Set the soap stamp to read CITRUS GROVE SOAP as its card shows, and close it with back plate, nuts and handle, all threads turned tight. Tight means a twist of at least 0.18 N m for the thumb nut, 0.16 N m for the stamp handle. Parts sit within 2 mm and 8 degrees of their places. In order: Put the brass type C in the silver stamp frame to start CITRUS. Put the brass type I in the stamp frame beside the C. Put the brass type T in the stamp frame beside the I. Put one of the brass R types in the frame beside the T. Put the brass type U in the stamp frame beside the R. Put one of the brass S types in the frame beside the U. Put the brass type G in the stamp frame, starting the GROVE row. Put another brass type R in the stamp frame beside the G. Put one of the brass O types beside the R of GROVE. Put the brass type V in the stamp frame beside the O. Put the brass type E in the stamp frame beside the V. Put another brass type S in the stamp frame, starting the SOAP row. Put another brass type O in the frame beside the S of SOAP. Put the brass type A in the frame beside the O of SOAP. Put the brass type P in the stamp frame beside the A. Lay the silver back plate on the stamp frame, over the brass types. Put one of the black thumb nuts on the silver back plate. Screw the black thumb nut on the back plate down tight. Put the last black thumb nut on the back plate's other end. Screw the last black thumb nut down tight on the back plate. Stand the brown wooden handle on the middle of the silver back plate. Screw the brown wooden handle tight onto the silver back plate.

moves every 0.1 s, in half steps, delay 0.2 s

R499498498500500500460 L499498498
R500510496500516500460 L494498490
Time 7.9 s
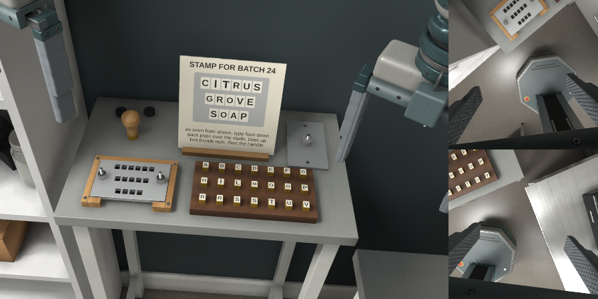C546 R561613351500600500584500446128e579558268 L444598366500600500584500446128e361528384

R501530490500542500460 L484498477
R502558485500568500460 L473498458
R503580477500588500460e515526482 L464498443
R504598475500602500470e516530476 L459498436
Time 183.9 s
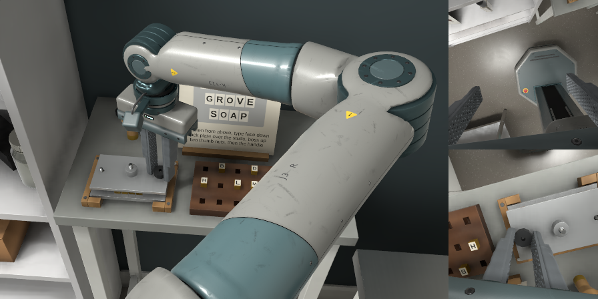C546 R479669396500600500410500543025e551585353 L395598352500600500599500483128e311525348

R499498498500522500500
R499498498500538500500
R499498498500536500500
hold
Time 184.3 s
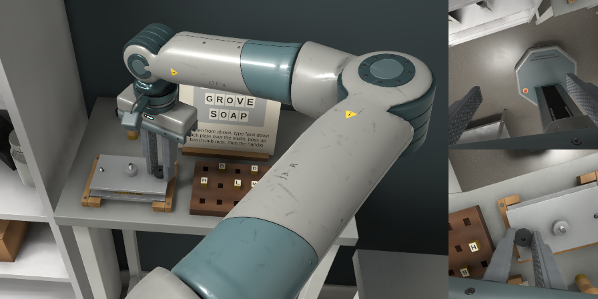C546 R480669396500600500411500545025e551585353 L395598352500600500599500483128e311525348

hold
hold
hold
R498498497503534501500
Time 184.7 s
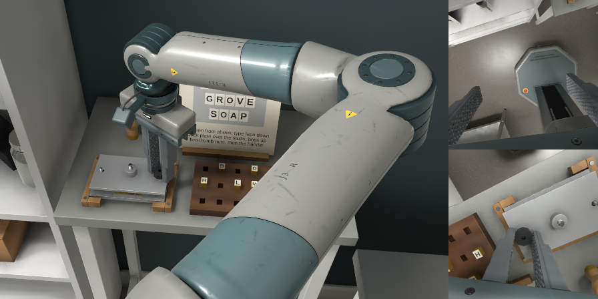C546 R480669396500600499419500558025e551585353 L395598352500600500599500483128e311525348

R498498497503562501500
R498498497500560500500
R497498499
hold
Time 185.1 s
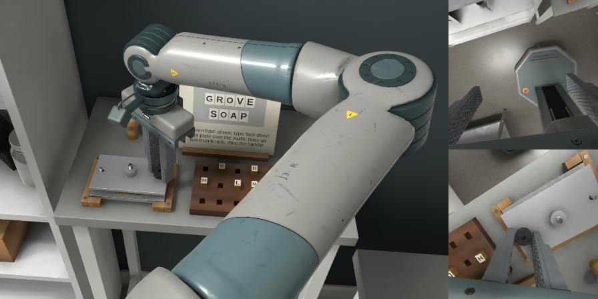C546 R480669396500600500428500570025e551584353 L395598352500600500599500483128e311525348

hold
hold
R497498499501502502510
R497498499501502502509
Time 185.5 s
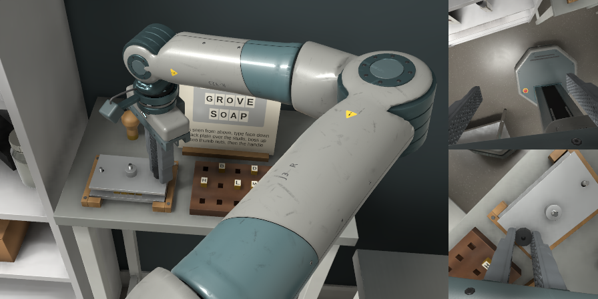C546 R480669396500600500440501580023e551584353 L395598352500600500599500483128e311525348

R499496498
R501478497
R501458497500494500500
R498450501500472500500
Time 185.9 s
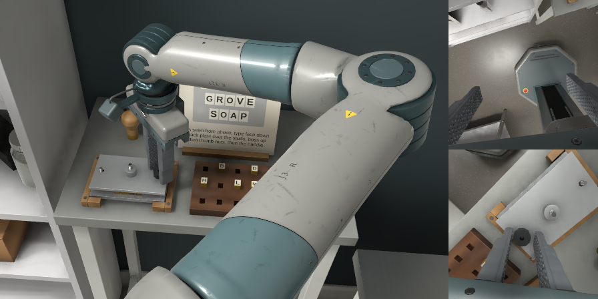C546 R479669396500600500440500580032e551585353 L395598352500600500599500483128e311525348

R496454505500444500500
R487462517498418501500e482488513
R481466530497400502500e471490522
R473472544496388500500
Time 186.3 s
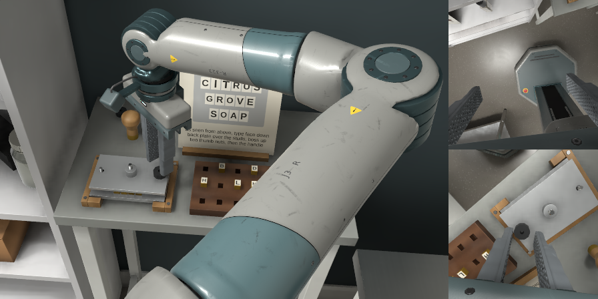C546 R479662397499600500430500571032e551582353 L395598352500600500599500483128e311525348

R468480552496380500500
R465488555497374499500
R465494555497370499500
R465496555497368499500
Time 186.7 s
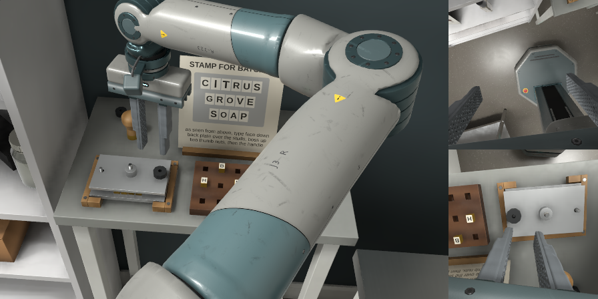C546 R475657403500600497402500517032e545580357 L395598352500600500599500483128e311525348

R468498556496366498500
R468498559496364498500
R468500559498364497500e431510536
R468498559500362496500e433506533
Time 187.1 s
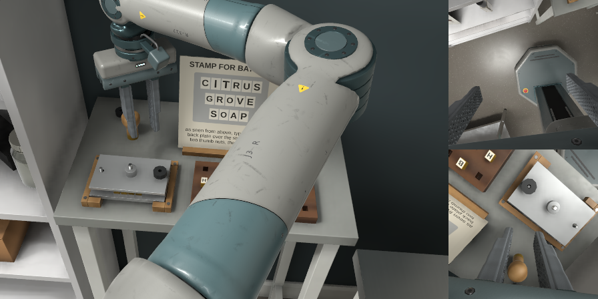C546 R469657413503600495417500444032e535583364 L395598352500600500599500483128e311525348

R467496562500364496500e435500527
R467498562501366495500
R466498564502370496500
R463500564502378496500
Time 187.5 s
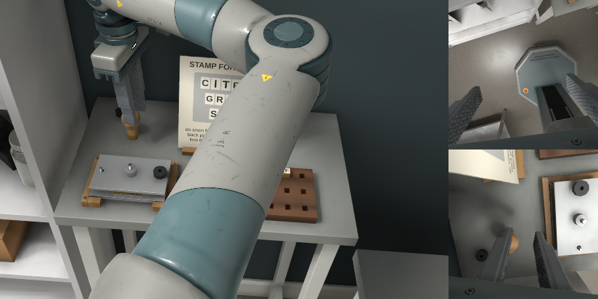C546 R463657425509600499492499400032e521584371 L395598352500600500599500483128e311525348

R463502564502386496500
R464510561502402496500
R466520557503418498500
R471534550503444498500
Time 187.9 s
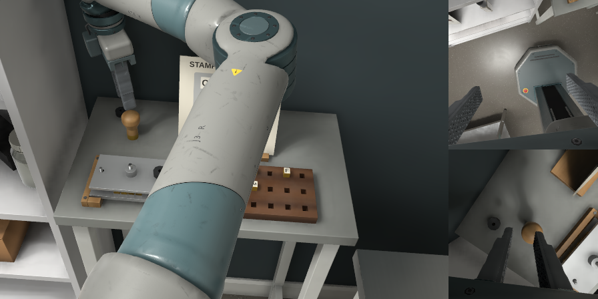C546 R458657435509599505552500414032e514586373 L395598352500600500599500483128e311525348

R478544541
R484550528
R490548515
R497538507
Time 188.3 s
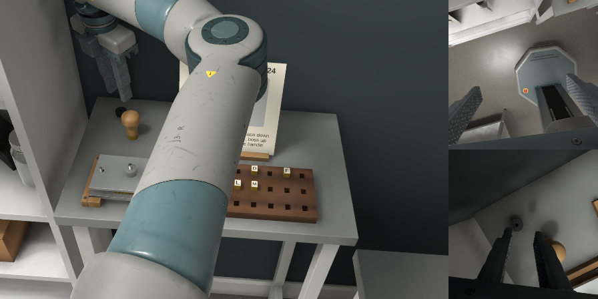C546 R452662444508599509580499440032e506590376 L395598352500600500599500483128e311525348

R500530500
R502518499
hold
hold
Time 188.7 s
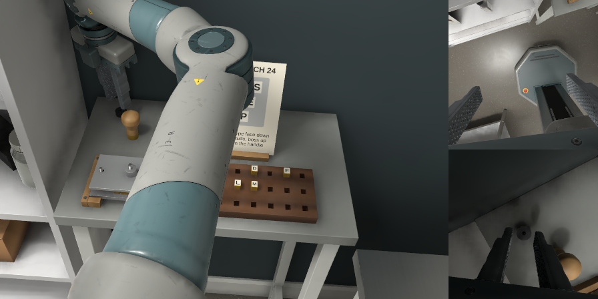C546 R451670447508599510580500440032e503595377 L395598352500600500599500483128e311525348

hold
R502506496501498502500
R503514493
R504524495
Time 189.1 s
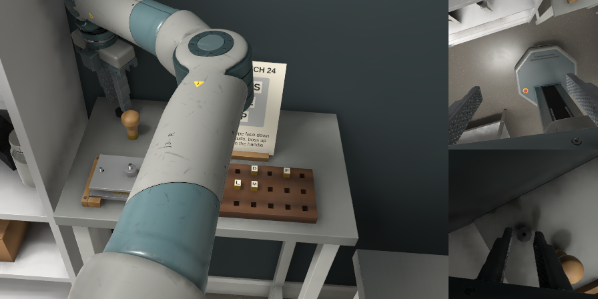C546 R451671447508599510580500440032e503595377 L395598352500600500599500483128e311525348

R502528496500498500500
R503528498
R501522497
R501512497
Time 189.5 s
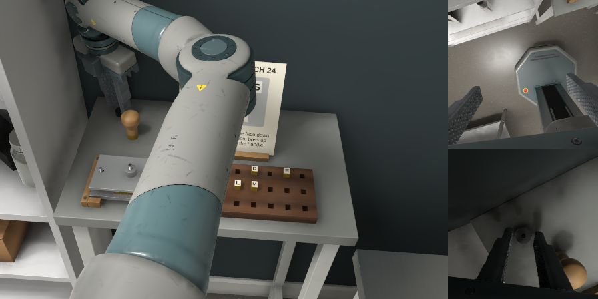C546 R451675446507599510581500441032e503598377 L395598352500600500599500483128e311525348

hold
hold
hold
R501498497500500500468
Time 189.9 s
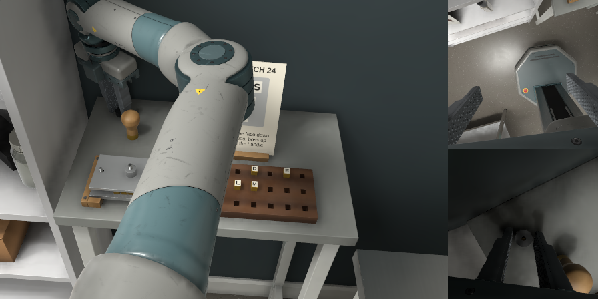C546 R451677446507599510581500442032e503599377 L395598352500600500599500483128e311525348

hold
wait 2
R502490496
R502472496
R502454499500490500500
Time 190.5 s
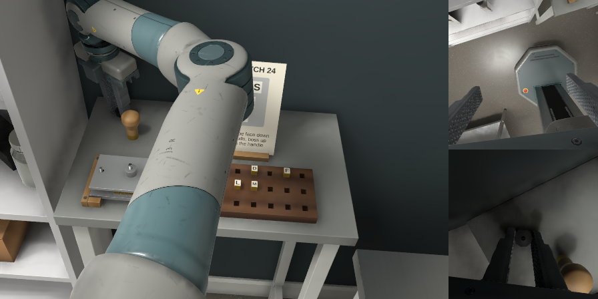C546 R451677446507599510581500442025e503599377 L395598352500600500599500483128e311525348

R502440499500474500500
R502428492500454500500
R501414478500440500500
R500414453500430500500
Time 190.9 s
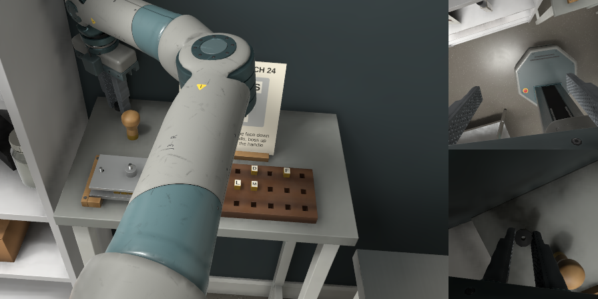C546 R451670447506599511586500449025e505594376 L395598352500600500599500483128e311525348

R499422424500422500500
R501446397500418500500
R502470378498416501500
R501488369497414499500
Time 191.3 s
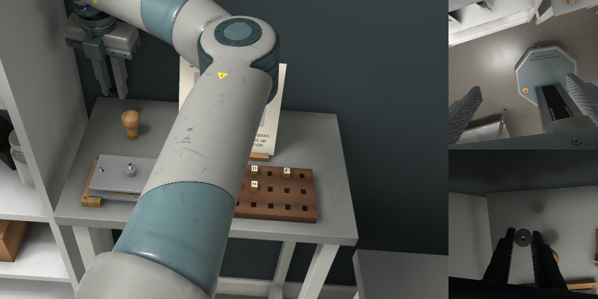C546 R451657439502599513599500488025e516587373 L395598352500600500599500483128e311525348

R499496366497414499500
R500500370497416499500
R499502377497422499500e558504472
R499506393497428499500e547504477
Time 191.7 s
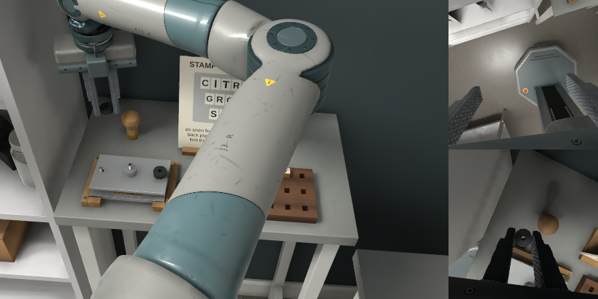C546 R451654420497599513595499531025e527586369 L395598352500600500599500483128e311525348

R500508414497434499500
R501514439497450499500
R500518465498470501500
R500516484
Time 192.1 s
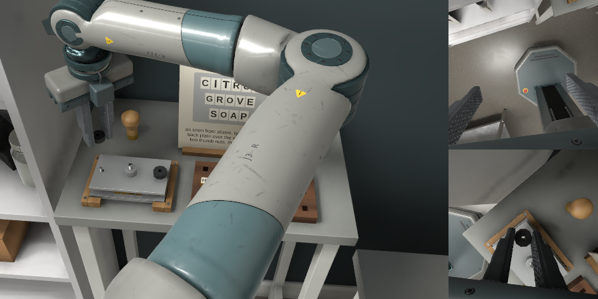C546 R451655402492599510573499569025e535586365 L395598352500600500599500483128e311525348

R501510495
R501504497
hold
hold
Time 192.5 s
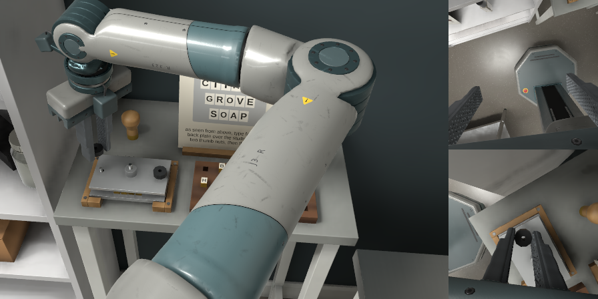C546 R451658398490599508563500578025e537588364 L395598352500600500599500483128e311525348

R503510493
R504522491
R506532490
R503534493
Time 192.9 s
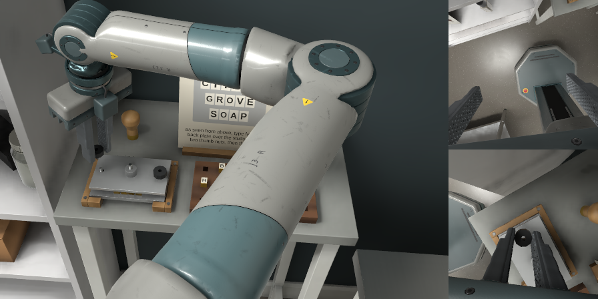C546 R451660397490599508563500578025e537590364 L395598352500600500599500483128e311525348

R502528496
R501522497
hold
hold
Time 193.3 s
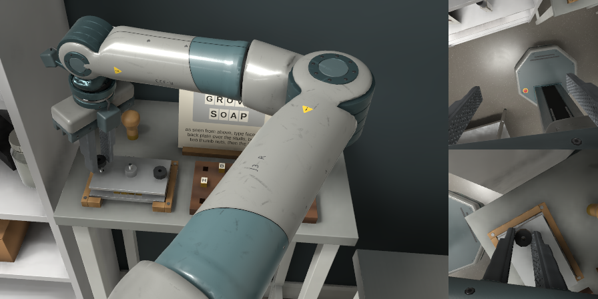C546 R451665397490599508563500578025e538593364 L395598352500600500599500483128e311525348

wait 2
R502500499
hold
R502504499
R501504497
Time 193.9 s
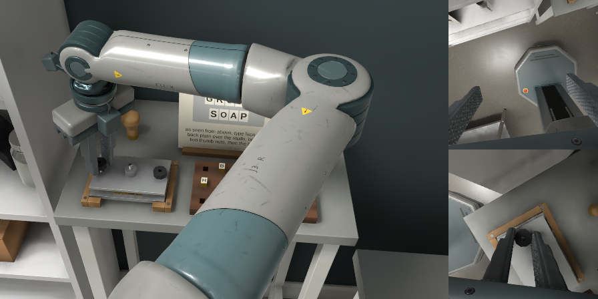C546 R451666397490599508563500578025e538593364 L395598352500600500599500483128e311525348

R501506497
R501506497
hold
hold
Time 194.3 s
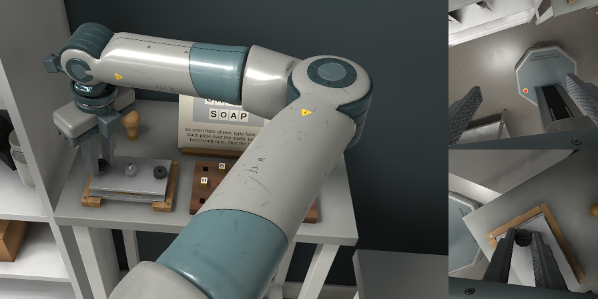C546 R451667397490599508563500578025e538594364 L395598352500600500599500483128e311525348

hold
hold
R499498498500500500510
R499498498500500500507
hold
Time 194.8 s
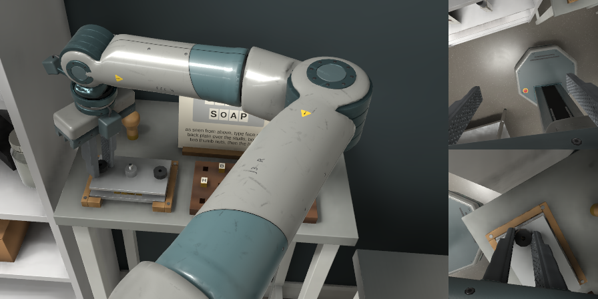C546 R451668397490599508563500578025e538594364 L395598352500600500599500483128e311525348

hold
R502498499498500497500
R502498499495500491500
R501498497489500486500
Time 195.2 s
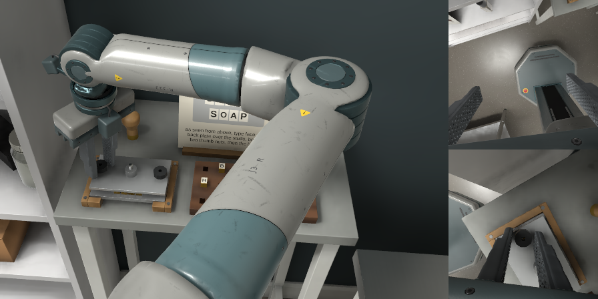C546 R451668397491599507563500578032e537594364 L395598352500600500599500483128e311525348

R499498498484500481500
R499498498483500480500
R499498498484500481500
R501498497490500487500
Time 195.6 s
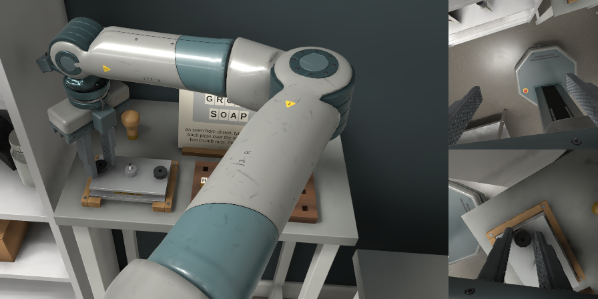C546 R451668397499600501563500578032e533593366 L395598352500600500599500483128e311525348

hold
hold
hold
hold
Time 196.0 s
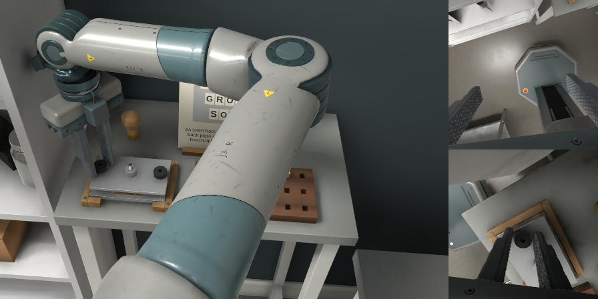C546 R451667397506600495563500578032e526591369 L395598352500600500599500483128e311525348

hold
R501500497500500500468
hold
hold
hold
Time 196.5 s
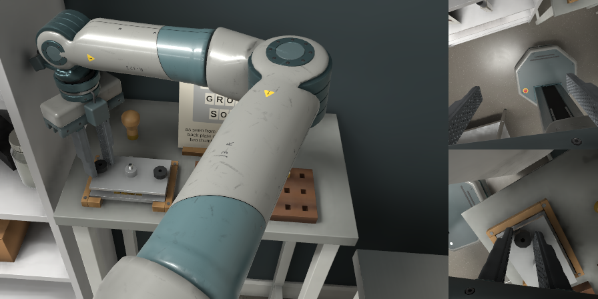C546 R451667397506600495563500578025e526591369 L395598352500600500599500483128e311525348

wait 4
R501500497500546500500
R501500497500594500500e502498499
R501500497500630500500
R501502497500642500500
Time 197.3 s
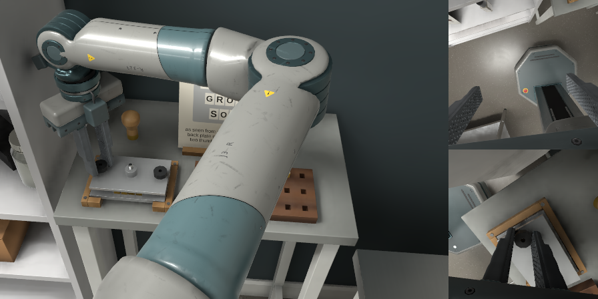C546 R451667397505600495572500569025e526591369 L395598352500600500599500483128e311525348

R500502496500646500500
R500502496498646501500e522496489
R500502496498644501500
R500502496498642501500
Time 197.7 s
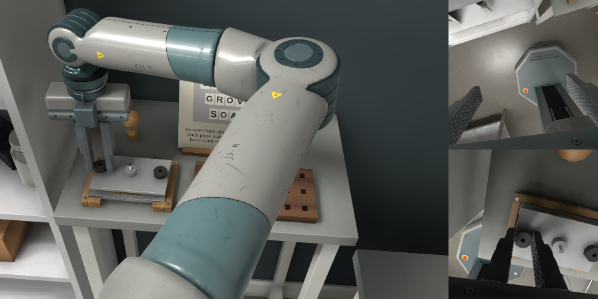C546 R451668397500600493600500495025e529591368 L395598352500600500599500483128e311525348

R500502496498642501500
R498502497498640501500
R498502497501638502500e514490492
R498502497501636502500
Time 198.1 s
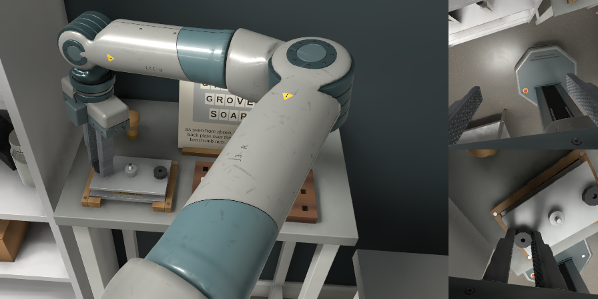C546 R452668397494600495563500423025e532590366 L395598352500600500599500483128e311525348

R498502497501634502500
R498502497499634503500
R498502497501634502500e496488500
R497502499501634502500
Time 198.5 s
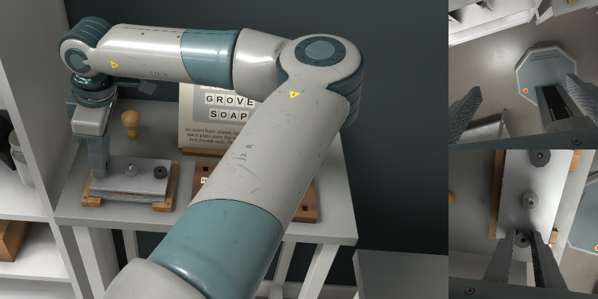C546 R452668397493600501490500401025e534587365 L395598352500600500599500483128e311525348

R497502499501632502500
R497502499501632502500
R497502499501634502500e484490507
R497502499501636502500
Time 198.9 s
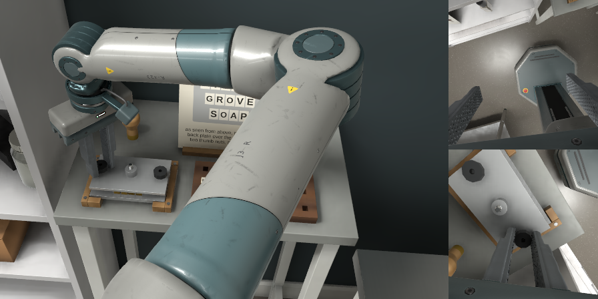C546 R452668397495600506423500436025e534585365 L395598352500600500599500483128e311525348

R497502499501638502500
R499502498501640502500e474490511
R499502498501644502500
R500502500501646502500
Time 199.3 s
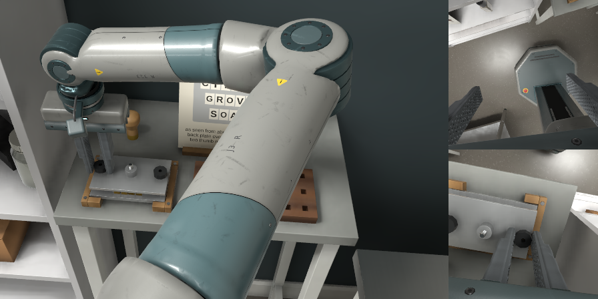C546 R451668396501600508400500509025e531583366 L395598352500600500599500483128e311525348

R500502500501646502500
R500502500501646502500e476496510
R500502500500642500500
R499502498500604500500
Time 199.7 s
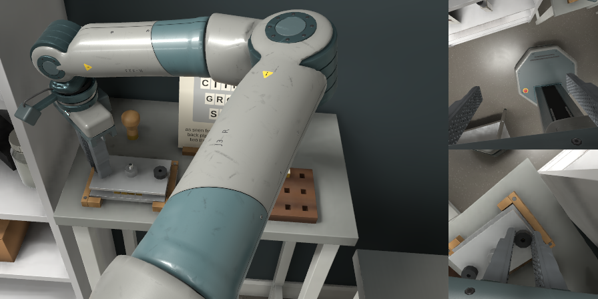C546 R451668397506600504441500581025e526582368 L395598352500600500599500483128e311525348

R501502497500558500500
hold
R501502497
hold
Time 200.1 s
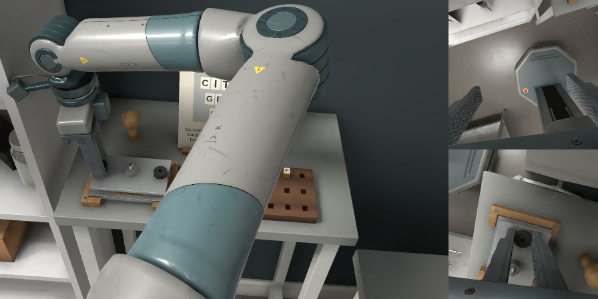C546 R451668397508600500492500600025e524581369 L395598352500600500599500483128e311525348

hold
R501502497500500500510
R501502497500500500507
hold
hold
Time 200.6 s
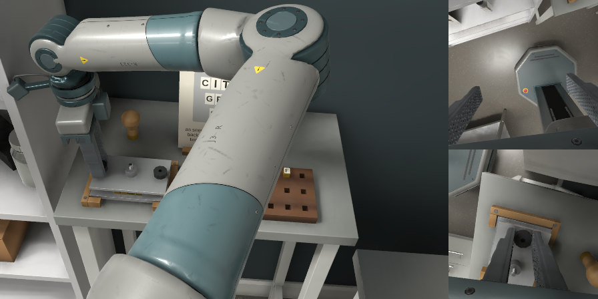C546 R451668397508600500493500600026e524581369 L395598352500600500599500483128e311525348

R501496497501480502500
R502496499501434502500
R502496499502392499500
R502498499502366499500e513502495
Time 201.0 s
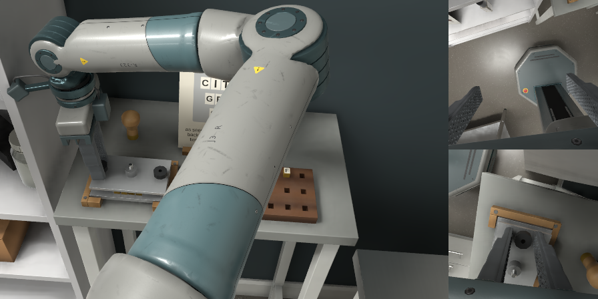C546 R451668397508600500491500600032e524581369 L395598352500600500599500483128e311525348

R501496497502358499500
R501496497500356500500
R501498497500356500500
R502498499500358500500
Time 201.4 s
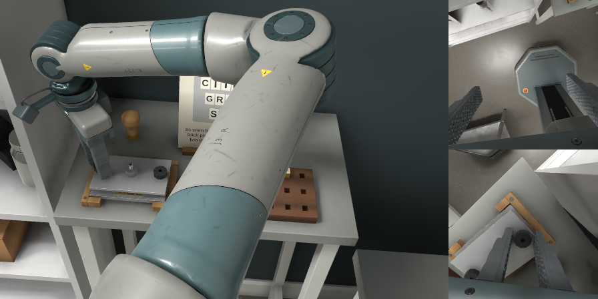C546 R451668397506600506430500571032e526581368 L395598352500600500599500483128e311525348

R501498497500360500500e524512490
R501498497500364500500
R501500497500366500500
R501500497500366500500
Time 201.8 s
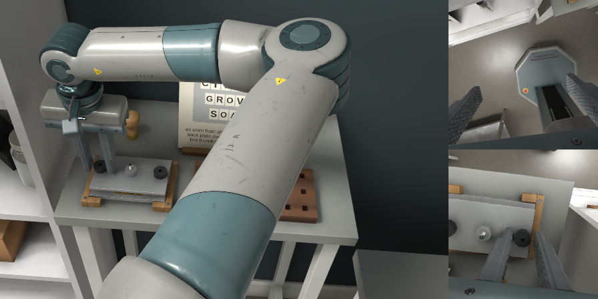C546 R451668397500600508400500496032e531584366 L395598352500600500599500483128e311525348

R502498499501366502500e513514495
R502498499501368502500
R501498497500368500500
R500500496500368500500
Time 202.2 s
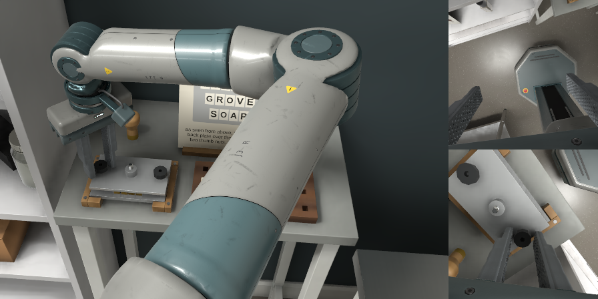C546 R451668397495600505432500427032e534586365 L395598352500600500599500483128e311525348

R499498498500368500500
R499498498500366500500e488510507
R502498499502364499500
R501498497502362499500
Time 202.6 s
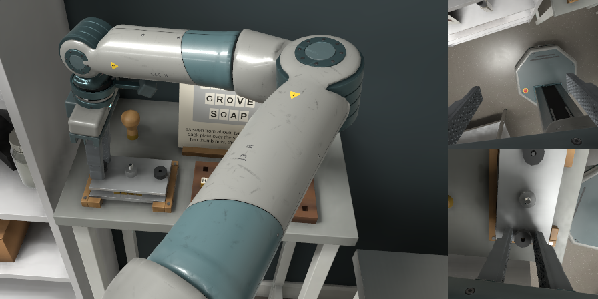C546 R451668397492600499502500400032e534588365 L395598352500600500599500483128e311525348

R501498497500362500500
R501498497500360500500
R501500497500358500500
R501498497500356500500e477504512
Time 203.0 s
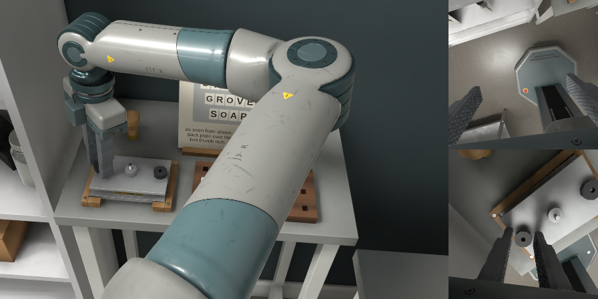C546 R451668397495600495573500432032e532590367 L395598352500600500599500483128e311525348

R501498497500356500500
R501498497500372500500
R501498497500416500500
R502498499502458499500
